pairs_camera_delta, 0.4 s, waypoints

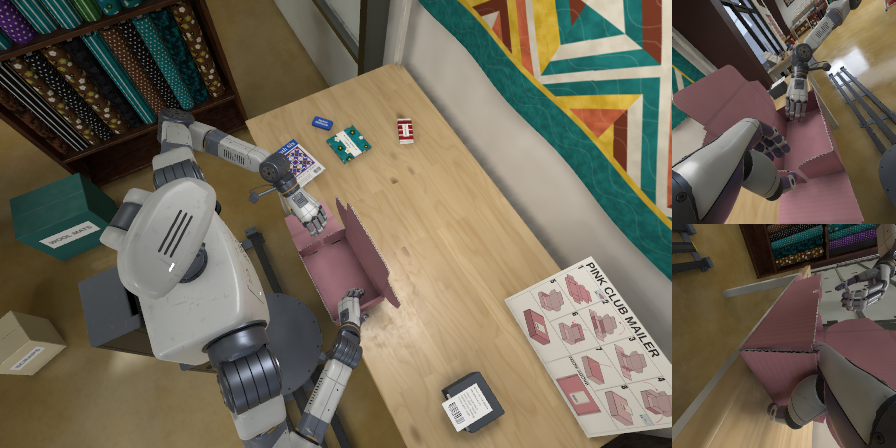R 78 263 1194, 57 1 82, -46 -83 32, 48, tips 15 15 124, 20 79 125, 4 78 126, -12 79 122, -27 81 109. L -82 14 1179, 19 57 80, -65 -54 53, 30, tips 15 -24 124, 21 -70 125, 4 -69 125, -13 -70 121, -28 -72 109. Base. Camera 2021, -2 -40 -92

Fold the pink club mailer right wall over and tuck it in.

R: position x=+3 y=+6 z=+13 rotation rx=+1.0 ry=+1.6 rz=-0.9 grip=+1 thumb thumb_x=+0 thumb_y=+0 thumb_z=+0 index index_x=+0 index_y=+0 index_z=+0 middle middle_x=+0 middle_y=+0 middle_z=+0 ring ring_x=+0 ring_y=+0 ring_z=+0 little little_x=+0 little_y=+0 little_z=+0 | L: position x=+3 y=+0 z=+1 rotation rx=+0.3 ry=+0.2 rz=+0.2 grip=+1 thumb thumb_x=+0 thumb_y=+0 thumb_z=+0 index index_x=-1 index_y=+0 index_z=+0 middle middle_x=+0 middle_y=-1 middle_z=+0 ring ring_x=+0 ring_y=+0 ring_z=+0 little little_x=+0 little_y=+0 little_z=+0 | base forward=+0 left=+0 turn_left=+0.0
